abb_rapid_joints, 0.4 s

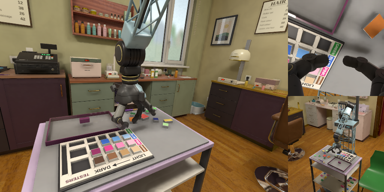R joints -41 52 -31 99 33 39 70, 715 202 56, 1 -7 -100, 23 -97 8, 27, tips 0 -27 158, 30 124 157, 0 24 160, -30 124 157. Torso joints 547. Base. Camera 301 490 329, 73 -62 -28, -62 -78 8
MoveAbsJ [-41.1,52.4,-31.2,98.8,33.0,38.9,70.3], vmax, fine, tool0;
g_MoveTo 27.4;
Set_thumb [0.0,-26.6,157.5];
Set_index [30.3,124.2,157.2];
Set_middle [0.0,24.1,160.4];
Set_ring [-30.3,124.4,157.0];
Set_torso [547.2];
Set_base [0.0,0.0,0.0];

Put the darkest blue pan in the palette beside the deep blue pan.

MoveAbsJ [-28.9,49.4,-24.4,101.8,26.7,33.1,44.9], vmax, fine, tool0;
g_MoveTo 27.6;
Set_thumb [0.0,-27.2,157.6];
Set_index [30.3,124.3,157.1];
Set_middle [0.0,24.9,160.3];
Set_ring [-30.3,124.1,157.3];
